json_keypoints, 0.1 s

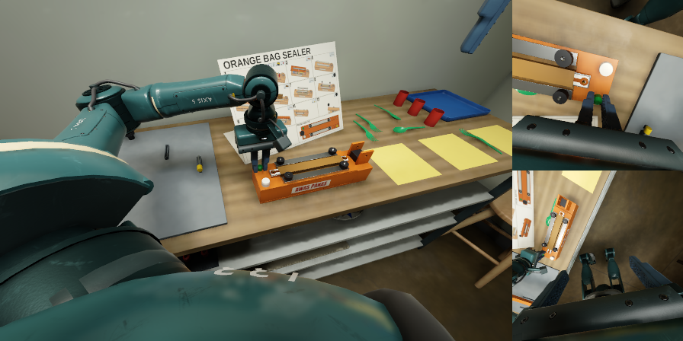R 411 -65 384, 0 0 -100, 0 -100 0, 110. L 400 243 74, 0 0 -100, -76 65 0, 15. Base. Head 34 46. Camera 96 46 431, 57 39 -72, 57 -82 0
{"right": {"points": [411.5, -65.3, 504.4, 411.5, -0.3, 384.4, 411.5, -130.3, 384.4]}, "left": {"points": [400.3, 242.6, 194.1, 387.2, 253.8, 74.1, 413.5, 231.3, 74.1]}, "base": [0.0, 0.0, 0.000], "head": [0.601, 0.800]}

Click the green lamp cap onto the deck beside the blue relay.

{"right": {"points": [411.5, -65.3, 504.3, 411.5, -0.3, 384.3, 411.5, -130.3, 384.3]}, "left": {"points": [400.4, 242.7, 194.1, 381.5, 258.7, 74.1, 419.2, 226.5, 74.1]}}
